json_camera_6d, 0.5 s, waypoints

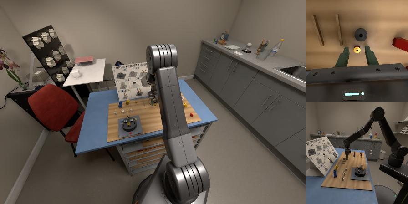R 19 9 932, 1 73 68, 95 -22 23, 40. Base. Head 31 43. Camera 675, 0 -73 -68
{"arm": {"position": [0.019, 0.009, 0.932], "rotation": [-0.317, -0.644, 0.696, 0.948, -0.220, 0.228], "gripper": 0.040}, "base": [0.000, 0.000, 0.000], "head": [0.549, 0.749]}

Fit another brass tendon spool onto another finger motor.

{"arm": {"position": [0.019, 0.017, 0.938], "rotation": [-0.317, -0.646, 0.694, 0.949, -0.214, 0.233], "gripper": 0.000}, "base": [0.000, 0.000, 0.000], "head": [0.548, 0.749]}
